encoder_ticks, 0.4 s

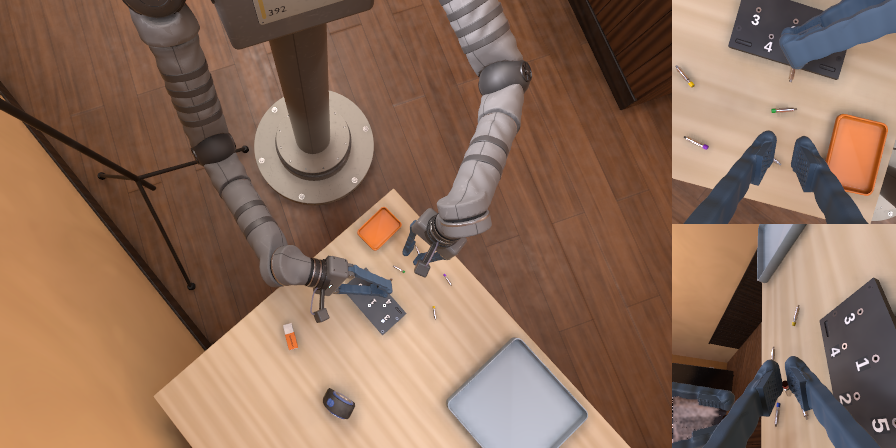R joints 28 7 -16 80 -134 68 -14, 673 -3 69, 46 80 -39, 29 -55 -79, 4. L joints 57 22 -51 84 97 -114 24, 621 86 93, 14 -23 -96, -87 -49 -1, 16. Camera 637 -111 1053, -14 5 -99, 32 95 0
2368,2132,1863,2956,524,2821,1891,4,2700,2297,1467,3006,3149,746,2320,16

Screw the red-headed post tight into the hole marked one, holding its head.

2419,2169,1824,2916,575,2849,1749,0,2681,2494,1510,3226,3287,725,2395,56
